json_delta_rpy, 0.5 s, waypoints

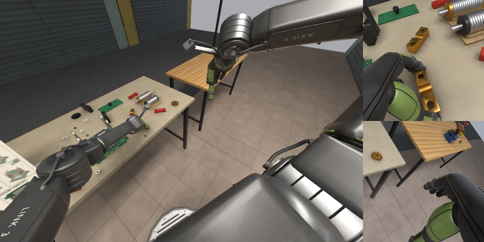R 413 -338 1151, 1 0 -100, 82 -57 0, 96, tips 15 -12 123, 21 106 124, 4 106 125, -13 107 122, -28 104 102. L 671 -64 821, 19 -38 -90, -89 -45 0, 77, tips 15 -3 125, 24 -95 126, 6 -95 125, -10 -41 63, -21 -40 57. Base. Head -28 47. Camera 94 -40 1417, 60 -32 -73, -47 -88 0

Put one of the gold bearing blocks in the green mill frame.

{"right": {"position": {"x": 0.0, "y": 0.2, "z": 0.1}, "thumb": {"thumb_x": 0.0, "thumb_y": 0.1, "thumb_z": 0.0}, "index": {"index_x": 0.0, "index_y": -0.1, "index_z": 0.0}}, "left": {"position": {"x": 0.7, "y": 0.9, "z": 33.5}, "rotation": {"roll": 0.0, "pitch": -0.1, "yaw": 0.0}, "grip": 0.65, "thumb": {"thumb_x": 3.1, "thumb_y": -50.3, "thumb_z": -11.2}, "index": {"index_x": -1.1, "index_y": 25.9, "index_z": 0.0}, "middle": {"middle_x": -0.9, "middle_y": 27.1, "middle_z": -4.0}, "ring": {"ring_x": 0.1, "ring_y": 0.0, "ring_z": -4.9}, "little": {"little_x": 0.7, "little_y": -1.0, "little_z": -3.4}}}
